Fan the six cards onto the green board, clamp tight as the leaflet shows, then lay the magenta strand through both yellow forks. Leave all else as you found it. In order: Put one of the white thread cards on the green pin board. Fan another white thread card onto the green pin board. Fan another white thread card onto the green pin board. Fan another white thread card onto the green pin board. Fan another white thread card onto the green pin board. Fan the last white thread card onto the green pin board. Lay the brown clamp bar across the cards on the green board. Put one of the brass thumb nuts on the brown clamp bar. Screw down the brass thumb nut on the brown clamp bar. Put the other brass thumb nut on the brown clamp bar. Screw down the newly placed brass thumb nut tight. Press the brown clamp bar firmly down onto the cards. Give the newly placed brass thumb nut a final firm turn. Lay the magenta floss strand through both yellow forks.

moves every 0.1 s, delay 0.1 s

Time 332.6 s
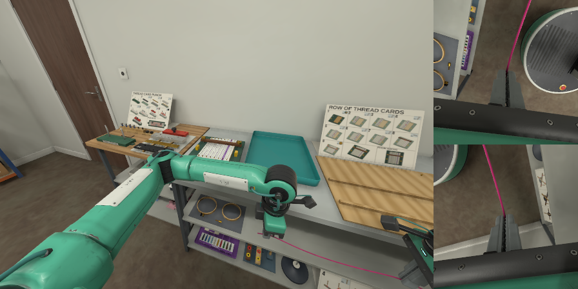C528 R624617288500600500547500588002e664566204 L545618317500600500479500402003e460576353 E520529

hold
hold
hold
R499483499 L498482500e502485501
R499466500 L498465500e500465503
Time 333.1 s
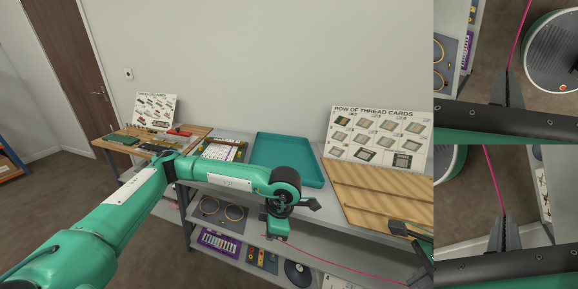C528 R625615287500600499548500588002e664566203 L546615316499600500478500402003e461574353 E521529

R497453503 L496453503e497456503
R493452508 L492451508e490450501
R484461521 L483460521e477462501
R475474533 L475474533
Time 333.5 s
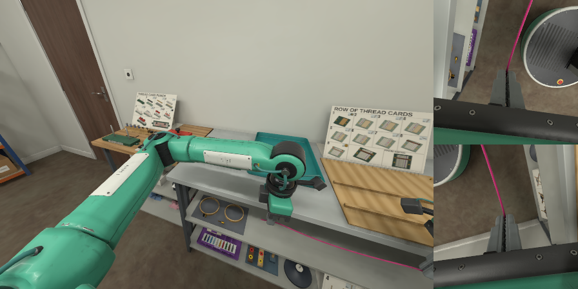C528 R622597291500600500548500588002e664562212 L542596321500600500478500402003e456555355 E521529

R469487541 L469488541
R467496542 L467496543
R467499541 L467499542500501500500
R467499542 L467499542
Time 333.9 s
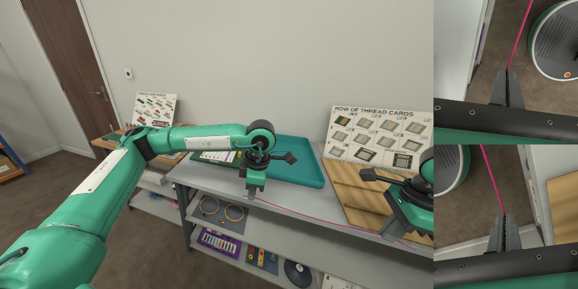C528 R609594309500600499548501588002e661561236 L529593339500600499478499403003e439555354 E521529

R467499542 L467499543
R467500542501501500500 L467500544
R467500542e477488547 L467499544501500500500
R467499542e475481544 L468499543
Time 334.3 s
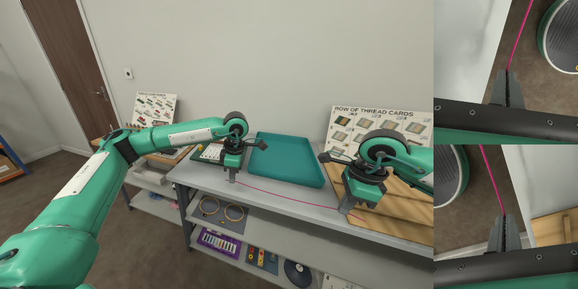C528 R595594327500600499549501587002e653560258 L516593358500600499477499403003e424557351 E521529

R467498542e471486545 L468499543
R468499543e470494542 L468499543
R468499543 L468499543e482499494
R468499542 L467499543
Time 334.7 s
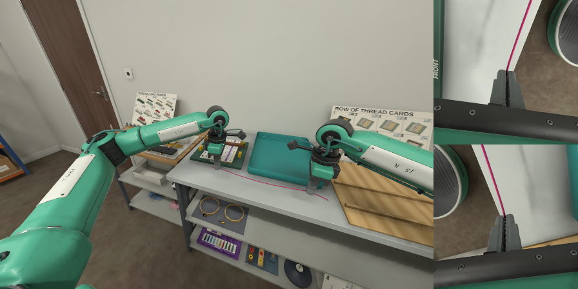C528 R581593345500600499549501587002e640555276 L502593376500600499477499403003e415557349 E521529

R468498542 L468498543
R468499542 L468500542500501500500
R469499542501501500500 L469499542
R471500539 L471500539
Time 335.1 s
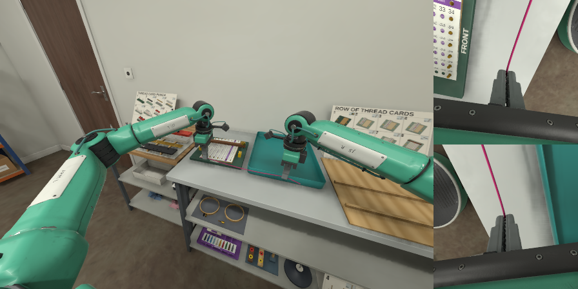C528 R567593364500600499549501587002e623553291 L488593395500600499477499403003e410557347 E521529

R478505530 L479504529
R487509518 L487509517
R496507508 L495506507
hold
